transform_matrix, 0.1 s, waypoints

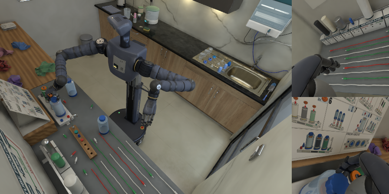R 576 -267 1068, 0 0 -100, 54 -84 0, 45, tips 16 16 124, 23 76 126, 6 76 126, -10 43 56, -22 42 51. L 360 429 1211, 0 0 -100, -94 -34 0, 96, tips 15 12 123, 21 -106 124, 4 -106 125, -13 -107 122, -28 -104 102. Base. Camera 915 702 2079, -60 -31 -74, -56 82 11
right matrix: 0.839 0.544 0.003 0.576 0.544 -0.839 0.000 -0.267 0.002 0.002 -1.000 1.068; gripper: 0.045; thumb: 0.016 0.016 0.124; index: 0.023 0.076 0.126; middle: 0.006 0.076 0.126; ring: -0.010 0.043 0.056; little: -0.022 0.042 0.051
left matrix: 0.340 -0.940 0.000 0.360 -0.940 -0.340 -0.003 0.429 0.002 0.001 -1.000 1.211; gripper: 0.096; thumb: 0.015 0.012 0.123; index: 0.021 -0.106 0.124; middle: 0.004 -0.106 0.125; ring: -0.013 -0.107 0.122; little: -0.028 -0.104 0.102
base: 0.000 0.000 0.000

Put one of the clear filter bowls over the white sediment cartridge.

right matrix: 0.623 0.782 0.002 0.575 0.782 -0.623 0.001 -0.267 0.002 0.002 -1.000 1.068; gripper: 0.056; thumb: 0.015 0.009 0.124; index: 0.023 0.084 0.126; middle: 0.006 0.084 0.126; ring: -0.010 0.041 0.060; little: -0.021 0.040 0.053
left matrix: 0.337 -0.941 0.000 0.360 -0.941 -0.337 -0.001 0.429 0.001 0.001 -1.000 1.211
